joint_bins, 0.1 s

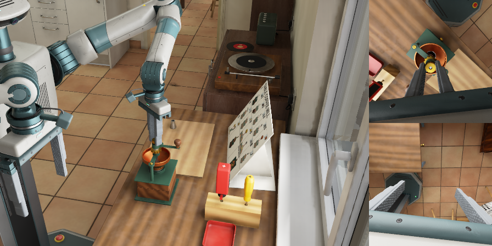R joints -16 129 34 116 -51 85 -138, 448 -358 460, 0 0 -100, 0 -100 0, 128. L joints 119 42 -122 131 -80 68 -40, 459 197 237, 0 0 -100, -86 51 0, 25. Torso joints 711. Base. Camera 987 -891 1080, -30 79 -54, 93 36 1

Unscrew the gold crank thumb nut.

128 128 128 128 128 128 128 255 130 127 126 128 128 126 169 23 128 128 128 128
